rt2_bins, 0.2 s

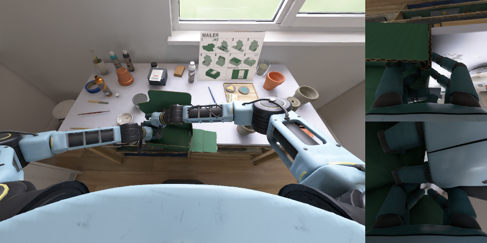R 434 179 842, 24 70 -68, -9 71 70, 0, tips 18 -4 129, 19 11 131, -19 10 131, -19 -10 131. L 399 181 786, 42 -8 -90, 11 99 -3, 4, tips 19 11 127, 19 -8 127, -19 -9 127, -19 11 128. Base. Head 1 59. Camera 115 0 1395, 51 1 -86, 1 -100 0

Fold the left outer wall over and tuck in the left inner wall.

0 128 128 128 128 128 128 170 128 128 128 128 128 128 128 128 128 128 128 128 128 128 132 128 128 128 255 128 129 128 128 127 128 128 126 129 128 129 129 128 128 128 128 128
